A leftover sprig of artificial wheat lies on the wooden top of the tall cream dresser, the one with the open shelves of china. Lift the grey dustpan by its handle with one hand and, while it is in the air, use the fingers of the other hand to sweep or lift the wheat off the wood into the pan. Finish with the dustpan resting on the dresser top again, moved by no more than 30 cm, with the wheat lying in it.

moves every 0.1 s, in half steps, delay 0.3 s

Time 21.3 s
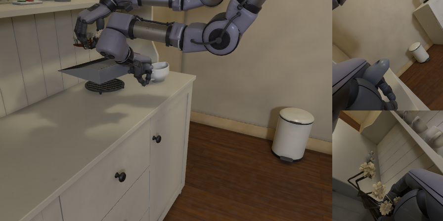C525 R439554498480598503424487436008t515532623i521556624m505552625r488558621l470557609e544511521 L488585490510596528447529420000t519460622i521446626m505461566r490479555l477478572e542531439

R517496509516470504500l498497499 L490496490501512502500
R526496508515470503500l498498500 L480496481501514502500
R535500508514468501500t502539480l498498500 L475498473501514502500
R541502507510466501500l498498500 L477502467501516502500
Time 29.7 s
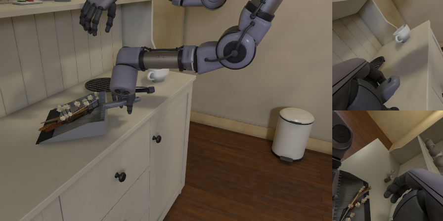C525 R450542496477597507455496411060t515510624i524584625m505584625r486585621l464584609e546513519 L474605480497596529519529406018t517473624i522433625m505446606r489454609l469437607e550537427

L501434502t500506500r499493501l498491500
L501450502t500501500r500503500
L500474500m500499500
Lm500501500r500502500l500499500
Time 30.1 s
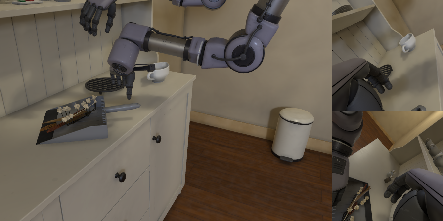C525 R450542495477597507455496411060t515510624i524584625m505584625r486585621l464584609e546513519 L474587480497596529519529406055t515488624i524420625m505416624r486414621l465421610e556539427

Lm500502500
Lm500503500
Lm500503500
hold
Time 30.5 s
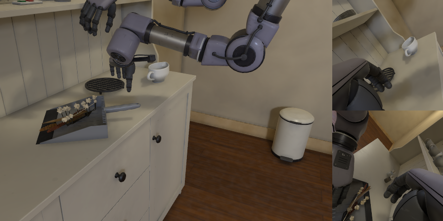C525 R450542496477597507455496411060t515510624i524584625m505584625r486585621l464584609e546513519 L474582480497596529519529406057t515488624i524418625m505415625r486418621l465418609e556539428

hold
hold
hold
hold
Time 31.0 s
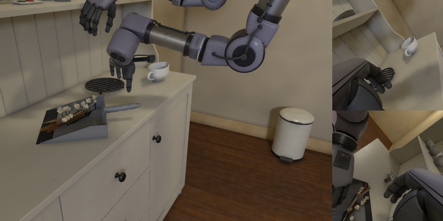C525 R450542496477597507455496411060t515510624i524584625m505584625r486585621l464584609e546513519 L474582480497596529519529406055t515488624i524418625m505418625r486418621l465418609e556539428

done
